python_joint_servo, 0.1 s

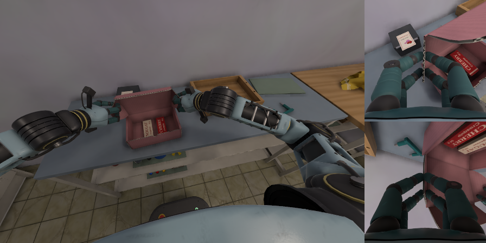R joints 46 50 -50 135 33 -70 -52, 499 -82 165, 75 38 -55, -51 85 -11, 0, tips 18 -9 131, 19 4 131, -19 6 130, -19 -7 130. L joints 49 75 -52 138 -135 51 -52, 496 170 168, 75 -36 -55, -49 -86 -11, 0, tips 19 4 129, 19 -8 129, -19 -9 131, -19 3 130. Torso joints 599. Base. Camera 125 -15 512, 60 -13 -79, -21 -98 0
right.servo_j([0.803, 0.869, -0.879, 2.362, 0.568, -1.213, -0.902])
right.gripper.move(0.000)
right.move_thumb(0.018, -0.009, 0.131)
right.move_index(0.019, 0.004, 0.131)
right.move_middle(-0.019, 0.006, 0.130)
right.move_ring(-0.019, -0.007, 0.130)
left.servo_j([0.859, 1.310, -0.903, 2.415, -2.348, 0.894, -0.908])
left.gripper.move(0.000)
left.move_thumb(0.019, 0.004, 0.129)
left.move_index(0.019, -0.008, 0.129)
left.move_middle(-0.019, -0.009, 0.131)
left.move_ring(-0.019, 0.003, 0.130)
torso.move(0.599)
base.move(0.000, 0.000, 0.000)

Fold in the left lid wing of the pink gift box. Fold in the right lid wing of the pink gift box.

right.servo_j([0.823, 0.623, -0.981, 2.355, 0.240, -1.584, -0.594])
right.move_thumb(0.018, 0.011, 0.120)
right.move_index(0.019, -0.024, 0.112)
right.move_middle(-0.019, -0.022, 0.111)
right.move_ring(-0.019, 0.020, 0.113)
left.servo_j([0.841, 1.069, -0.943, 2.483, -2.708, 1.319, -0.511])
left.move_thumb(0.019, -0.011, 0.120)
left.move_index(0.019, 0.016, 0.115)
left.move_middle(-0.019, 0.019, 0.112)
left.move_ring(-0.019, -0.023, 0.111)
